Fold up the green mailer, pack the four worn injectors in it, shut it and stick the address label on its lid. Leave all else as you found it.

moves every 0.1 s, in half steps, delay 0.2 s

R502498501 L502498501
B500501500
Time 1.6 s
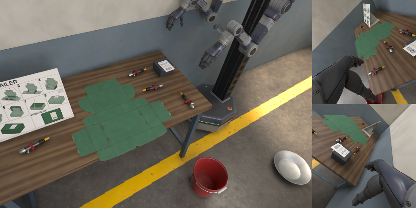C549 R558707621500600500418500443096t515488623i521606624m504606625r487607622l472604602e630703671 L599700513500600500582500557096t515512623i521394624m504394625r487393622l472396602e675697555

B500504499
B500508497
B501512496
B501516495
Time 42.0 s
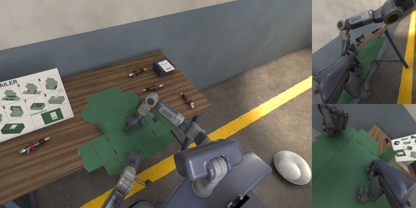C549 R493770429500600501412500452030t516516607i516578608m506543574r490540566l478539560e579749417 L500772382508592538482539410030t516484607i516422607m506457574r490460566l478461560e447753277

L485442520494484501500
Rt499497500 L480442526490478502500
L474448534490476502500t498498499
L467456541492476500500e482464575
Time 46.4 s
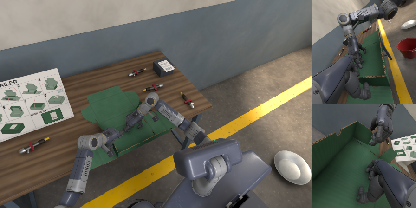C549 R493770430499600501412500452030t516516607i516578607m506543574r490540566l478539560e579749417 L474759401511598514437517424030t515484607i516422607m506456575r490460566l478461560e435731305

Ri499500501 L567524495493522506500t503498499e509498537
Rt501498500 L556518486497514503500t504497498
Ri499500501 L516494483501502498500t505497498
L474462488508492490500t503498499
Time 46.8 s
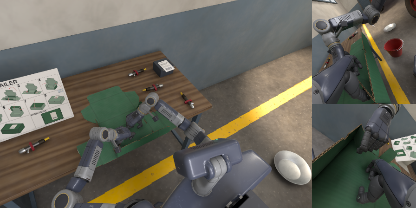C549 R493770430499600501412500452030t516516607i516578607m506543574r490540566l478539560e579749417 L488763402507600506422509438031t514485607i516422607m506456575r490460566l478461560e437729314

L447440485512486484500
L437430479514482484500t501500500e486500439
L435428473516478483500t499501500
L436434467516476483500t498502501
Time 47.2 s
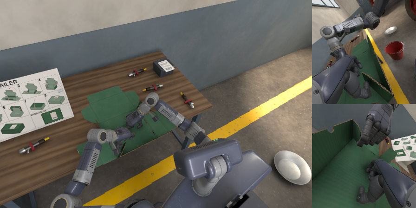C549 R493770430499600501412500452030t516516607i516578607m506543574r490540566l478539560e579749417 L481754399514598513428520434028t518482606i516422607m506457574r490460566l478461560e435730304

L440458458513472488500
Ri500501501 L446480450510468491500e509520413
Rt501498501 L451496447509466494500e516520411
L454510444505466497500
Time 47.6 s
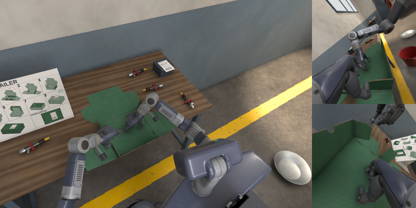C549 R493770430499600501412500452030t516516607i516578607m506543574r490540566l478539560e579749417 L468742391520594528445535424030t516484607i516422607m506457574r490460566l478461560e436734286

L456524443503466497500
L458538443503466497500
L463554444502466500500e560546419
L467564444500468500500e567544425
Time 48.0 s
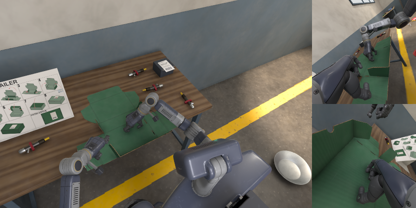C549 R493770430499600501412500452030t516516607i516578607m506543574r490540566l478539560e579749417 L457745378514592537468540414030t516484607i516422607m506457574r490460566l478461560e444743266

L473562453500472500500
L480552464498478500500
L489528480
L499508494
